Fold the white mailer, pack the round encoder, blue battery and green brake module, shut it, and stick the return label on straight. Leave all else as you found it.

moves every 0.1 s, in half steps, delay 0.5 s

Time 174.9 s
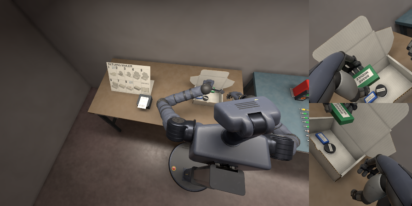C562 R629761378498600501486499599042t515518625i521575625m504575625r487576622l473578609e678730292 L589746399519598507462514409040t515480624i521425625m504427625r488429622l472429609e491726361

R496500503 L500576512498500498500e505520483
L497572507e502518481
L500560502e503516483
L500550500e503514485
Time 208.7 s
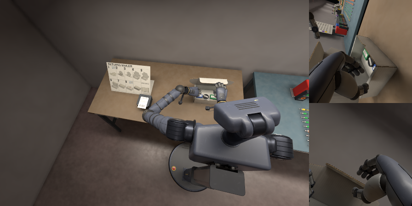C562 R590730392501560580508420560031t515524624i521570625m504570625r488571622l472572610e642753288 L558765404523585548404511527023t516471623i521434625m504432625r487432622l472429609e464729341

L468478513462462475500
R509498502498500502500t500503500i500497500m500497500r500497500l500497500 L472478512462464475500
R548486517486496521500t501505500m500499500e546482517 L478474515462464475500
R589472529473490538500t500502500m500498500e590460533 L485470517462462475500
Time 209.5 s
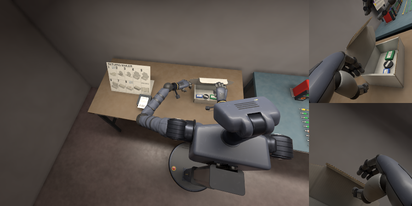C562 R590730393500560580508421560030t515524624i521570625m504569625r488570622l472572610e642753288 L543754408541590512421542456026t515474624i521433625m504433625r487432622l472430609e454726332

R601514527470488543500e591412486 L493474534465466476500
R599526525471488540500e579412486 L494478532469470480500
R597534525473490538500 L496482529470470482500
R585542526473492538500e522468508 L500486529469470480500
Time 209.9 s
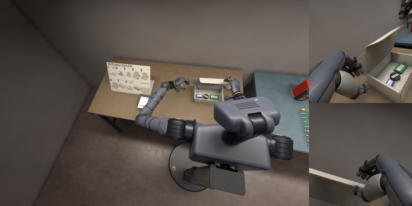C562 R611726399472572563525442578023t515529624i521566625m504567625r488568622l472570610e664742294 L541746413557582500447537424026t515474624i521433625m504433625r487432622l472430609e453725332

R567546527473492538500e486510523 L504492528469470480500
R520548531482492530500e469530537 L520510527477478486500
R476548533489496518500e465530540 L539526523488486490500
R453546530 L554536514495494495500
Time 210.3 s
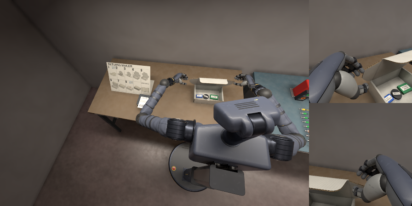C562 R633728405443571542531472591026t515527624i521568625m504567625r488568622l472570610e684723292 L540739420571570496474521406026t515474624i521433625m504433625r487432622l472430609e454725334

R447540523498500500500 L556538505
R450534514 L551536498
R459528508 L542528498
R476516505 L524516497
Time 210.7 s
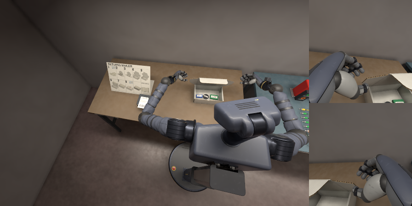C562 R646737411423559526529497596026t515527624i521568625m504567625r488568622l472570610e684722296 L542738426581559498496502400026t515473624i521433625m504433625r487432622l472430609e459728337

hold
hold
hold
hold
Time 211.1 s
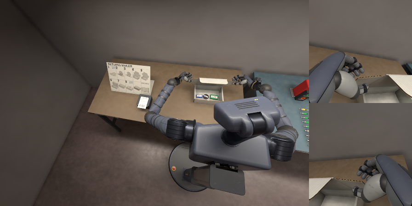C562 R635746416421557523529500596026t515527624i521568625m504567625r488568622l472570610e677727302 L553746428582557499498500400026t515473624i521433625m504433625r487432622l472430609e469734339

Rt500503500i500497500m500496500r500495500l500495500 Lt500496500i500503500m500504500r500504500l500505500
Rt500504500i500496500m500495500 Lt500495500i500504500m500505500r500505500
Ri500496500m500495500r500495500l500494500 Lt500495500m500505500r500505500l500506500
Rt500504500i500496500m500495500r500495500l500494500 Lt500496500i500504500m500505500r500505500l500506500
Ri500496500m500495500r500495500l500494500 Lt500496500i500504500m500505500r500506500l500506500
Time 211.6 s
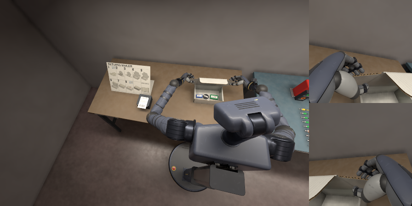C562 R632748417422557524529500596026t515527624i521568625m504567625r488568622l472570610e676728303 L557748428582557499499500400026t515473624i521433625m504433625r487432622l472430609e471736339

Rt500503500i500496500m500495500r500494500l500494500 Lt500496500i500504500m500505500r500506500l500506500
Rt500503500i500496500m500495500r500494500l500494500 Lt500496500i500504500m500505500r500506500l500506500
Rt500504500i500496500m500495500r500494499l500494500 Lt500495500i500504500m500505500r500502499l500506500
Rt500499500i500495500m500495500r500500499 Lt500500499i500504500m500506500l500505500
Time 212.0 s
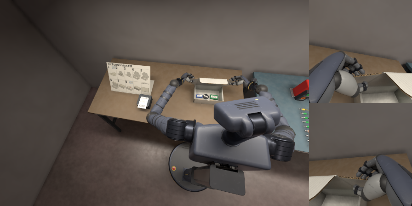C562 R632748417422557524529500596018t515530624i521564625m504562625r488562622l472564610e676728303 L556748428582557499499500400017t515469624i521437625m504438625r487437622l472435609e471736339

Ri500495500m500495500 Lt500501499i500505500
Ri500495500 Li500505500m500500499
Rt500502500i500497500m500499499l500498500 Li500505500m500499499
Rt501509498i500498499m500498499l500497500 Lt501492499i500502499m500503499l500503500
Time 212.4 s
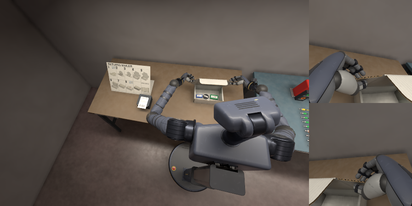C562 R632748417422557524529500596009t515533624i521559625m504556626r488557622l472556610e676728303 L556748428582557499499500400008t515465625i521442625m504444626r487442623l472443610e471736339

Rt501516495i500495497m500497498r500499500 Lt501486496i500504497m500506498r500501500
R500500498500502500500t502519493i499493496m500494497r500498499 L500500500500496500500t502481493i500506496m500508497r501502499
R497502495500516500500t501516494m501493496 L501500496500484500500r501503499
R494502489500530500500m501491496r500497499 L502502487498470500500t502484494m501509496l500501500
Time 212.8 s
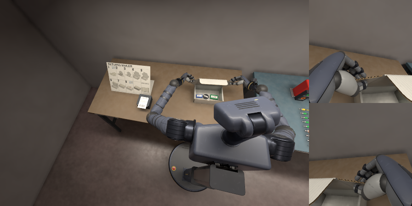C562 R632748417422557524529500596006t515532624i521553626m504552626r488557621l472553610e676728303 L556748428582557499499500400005t515467624i521447625m504447626r487443621l472447610e471736339

R491502484500536500500r500498499 L505502483498462500500i499505498
R487502484500538500500 L507500482500462500500
R483500485500540502500 L509500484500462500500
R481502485500540502500 L511502484500462498500
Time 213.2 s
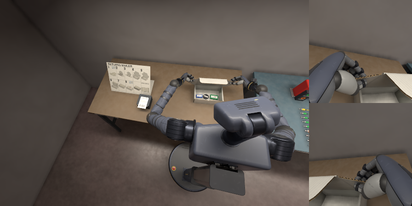C562 R632748417422557525531500595000t515537623i520550623m504553626r488557621l472550610e676729303 L557748428582557501501500400000t515462624i521450624m503447626r488443621l472450610e471736339

R477502486500540502500 L516504478500462498500
R473504485498538502500 L520504478498462500500e579530458
R469504486498538502500 L524504477498462500500t502486495i500507497m501510495e562516473
R467504490500540500500t502512496i500493497r500500501 L529504480500462498500e550510486
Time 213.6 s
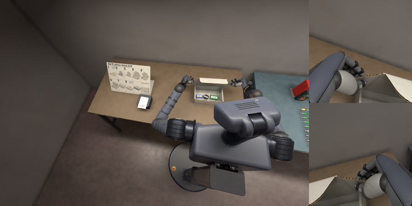C562 R631748414432558546555499583000t515537623i520550623m504553626r487557621l472550610e671735296 L557748426578558523528501404000t515462623i521450624m504447626r488442622l472451610e480745329

R460504494500538500500e414526507 L535504481500462498500e549506498
R454504497498536500500e440512518 L542504484500464500500e549500511
R452502506500530502500t500513496i500491497m500494497r500499500e457502529 L549502490498472500500e547496521
R451502512500520502500i500492497r500498499e470498533 L552502496498482500500t499486495i499507497m500506497e540494529
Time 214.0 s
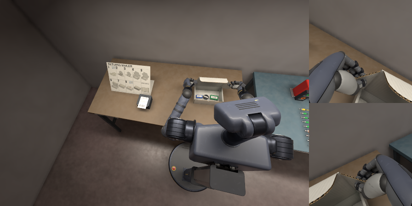C562 R628749411448557563577500563000t515538623i520551624m504552626r488555620l472550610e654748291 L558749422568558545555500416000t515461623i521448624m504447626r488444621l472451610e496754319

R461502510e482498522 L540502498e525494522
Rt495512496e492500510 L526504499500502498500t496487495i499512496m501508496
R481504506500496502500
Rt494510496i500486495m502491495 Lt495488495m501509495
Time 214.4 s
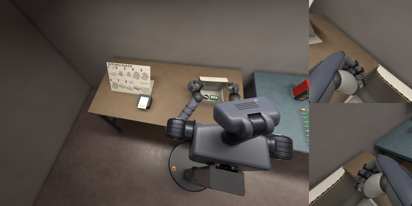C562 R622749410469558576592499539000t517537623i520553624m504551625r487555621l472550610e636754292 L564749419553557563576500436000t517462624i522447625m504449625r488445620l472451610e507755318

hold
Rt493510496m501490495
R482512491502492502500e516500487 L518510486502508498500t494489495e485500497
R482522473509492502500e536500464 L518522468507508496500e470504482
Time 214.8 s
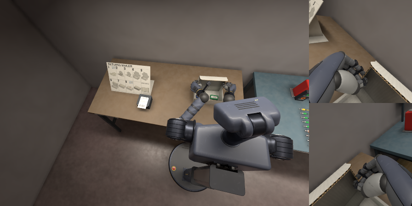C562 R619749411476557578595499530002t519539623i520558626m503553627r487554620l472550610e632753296 L567748419547557568582501443002t519461623i521442626m504447626r488445620l472451610e512754321

R482536461513492502500e534504446 L514534456509510496500
R484544458512490500500 L511544455512510498500
R485550464512488500500e505508434 L508550460512512498500
R488554470512488500500e499506435 L507554466510514498500
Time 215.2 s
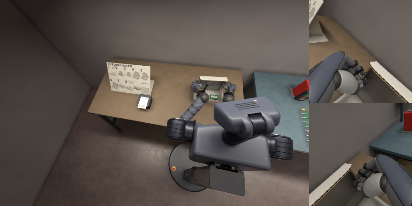C562 R619749411477557579596498530002t519539623i520558626m504554627r487554620l472550610e632754297 L567749419546557568582501443002t518461623i521442626m503447626r488445620l472451610e512754321

R491558473510488500500e505500442 L505558473510514498500
R493560477510488498500e509498451 L504560477510516498500
R495548487508490498500i499485495m501494497 L505546485506514501500t498486495i498515494m501506497
L509524494
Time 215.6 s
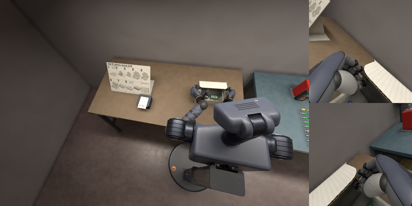C562 R618755403476550583595494531002t515537624i521558626m503552626r487554620l472550610e638754286 L566755410548549573581506442003t516463624i522441626m503448625r488445620l472451610e505756314

hold
R493508504 L510508500
Rt499512496i500488495m501495497 Lt500485495i500516494l498500500
R495506503t500506498i500494498m500498499 L510508500498504498500
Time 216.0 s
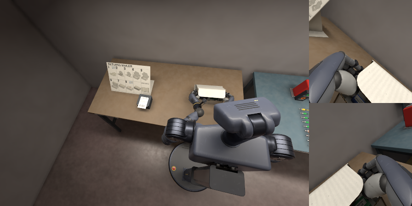C562 R618765396472542587593488535003t514536624i521557626m503551626r487554620l472550610e638755273 L565765404553542574578511438003t514463624i522441626m503449625r488445620l472451610e497756306

R498504502t500499500i500501500m500501500 Li500514495m501506498l496500500
R500500500t500498500i499502500m500502500r500502500l500502500
R502500502498496500500t500501500i499500500m500501500r500501500 Lt500485495i499515494m501505498l495499500
R502500502t500499500i500500499m500501500r500502500l500502500 Li498518493l494498501
Rt500496500i500503500m500504500r500504500l500504500
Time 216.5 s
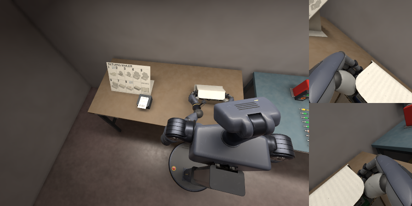C562 R618766396471541587593488536003t513536624i521556626m504551626r487554620l472550610e638755272 L565766404554541574577512437003t514464624i520442626m503449625r488445620l474451609e495756305

Rt500486499i500512499m500512499r500509500l500517500
Rt501480500i501521498m500523500r500520501l500523500
Rt501480500i501524498m500526500r500524501l500526500
Ri501518499m501520500l501516499 Lt500485495i500514494l501501499
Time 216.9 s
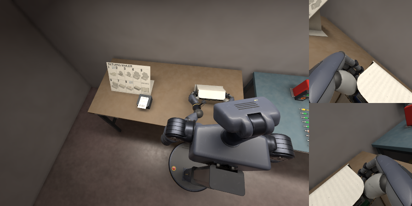C562 R618766396470541586592489537007t514534624i520559626m504553626r487555620l472551610e639755271 L565766404554541574577511437003t514464624i522443626m504449625r488445620l474452609e495756305

Rt501492500i500505501m501509500l501510499
Ri500498501m500502500
Ri500496501m500499500l500502500
R500500500t501499500i500497500
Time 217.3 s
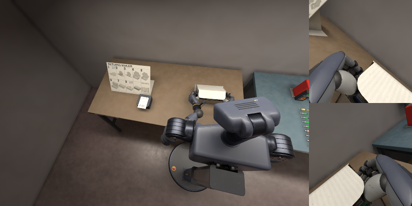C562 R618766396470541586592489538030t514522624i520570625m503565625r487565621l472566610e640754271 L565766404554541574577511437002t514464624i519445625m504449625r488445620l472450610e495756305

R497500476t501500500
R494500442t501501500
R505500434t500502500e516488440
R522498449t499503500
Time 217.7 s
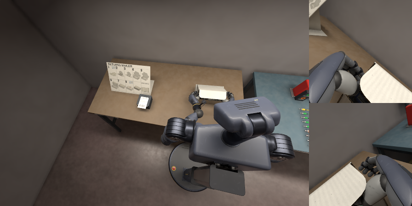C562 R618766396469541586592489538060t515509624i521585625m504583625r487583621l473584609e640754271 L565766404554541573577511437001t514464624i519446625m504449625r488445620l473451609e495756305

R549498468
R573496479
R582490494e565472487
R581486508e564472503
